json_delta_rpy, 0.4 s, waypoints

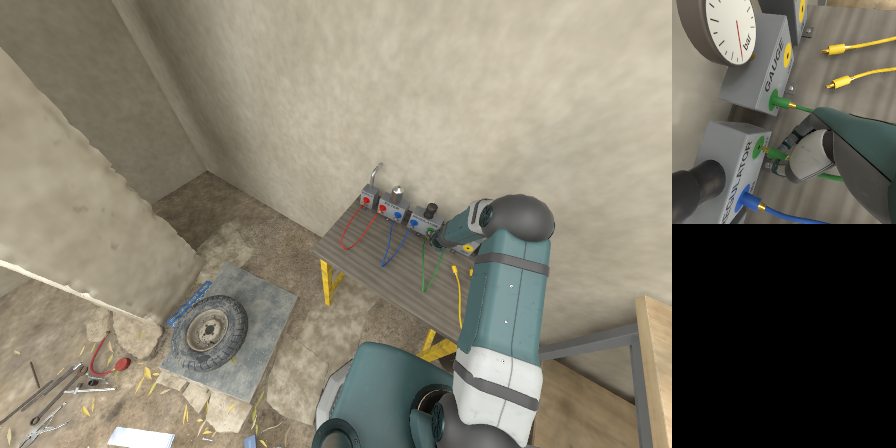R 684 99 59, 64 55 -53, -8 -63 -77, 3, tips 16 35 124, 15 61 125, 6 45 63. Base. Camera 7 207 856, 55 28 -79, 45 -89 0

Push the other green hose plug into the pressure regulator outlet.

{"arm": {"position": {"x": 5.3, "y": -1.4, "z": 1.3}, "grip": 0.00, "thumb": {"thumb_x": 1.9, "thumb_y": 7.3, "thumb_z": -1.9}, "index": {"index_x": 1.1, "index_y": -8.4, "index_z": -2.4}, "middle": {"middle_x": 0.0, "middle_y": 0.2, "middle_z": 0.2}}, "base": {"forward": -0.1, "left": 0.1, "turn_left": 0.0}}
